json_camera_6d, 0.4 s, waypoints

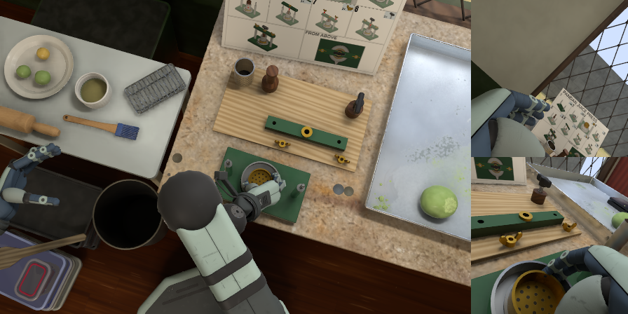R 61 59 1055, -10 -23 97, 98 -20 6, 52, tips 13 6 104, 20 70 105, 5 71 105, -8 36 47. L -318 30 755, 98 -20 0, 19 92 -34, 81, tips 13 10 103, 18 -89 104, 3 -89 105, -11 -90 102. Base. Camera 1093, 0 -22 -98
{"right": {"position": [0.061, 0.059, 1.055], "rotation": [-0.179, -0.954, -0.241, 0.978, -0.198, 0.057], "gripper": 0.052, "thumb": [0.013, 0.006, 0.104], "index": [0.020, 0.070, 0.105], "middle": [0.005, 0.071, 0.105], "ring": [-0.008, 0.036, 0.047]}, "left": {"position": [-0.318, 0.030, 0.755], "rotation": [-0.069, -0.328, -0.942, 0.188, 0.923, -0.335], "gripper": 0.081, "thumb": [0.013, 0.010, 0.103], "index": [0.018, -0.089, 0.104], "middle": [0.003, -0.089, 0.105], "ring": [-0.011, -0.090, 0.102]}, "base": [0.000, 0.000, 0.000]}

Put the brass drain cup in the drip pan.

{"right": {"position": [0.064, 0.063, 1.055], "rotation": [-0.180, -0.956, -0.232, 0.978, -0.198, 0.059], "gripper": 0.037, "thumb": [0.013, 0.024, 0.102], "index": [0.019, 0.060, 0.104], "middle": [0.005, 0.062, 0.104], "ring": [-0.008, 0.036, 0.047]}, "left": {"position": [-0.318, 0.030, 0.755], "rotation": [-0.068, -0.327, -0.942, 0.188, 0.924, -0.334], "gripper": 0.081, "thumb": [0.013, 0.010, 0.103], "index": [0.018, -0.089, 0.104], "middle": [0.003, -0.089, 0.105], "ring": [-0.011, -0.090, 0.102]}, "base": [0.000, 0.000, 0.000]}
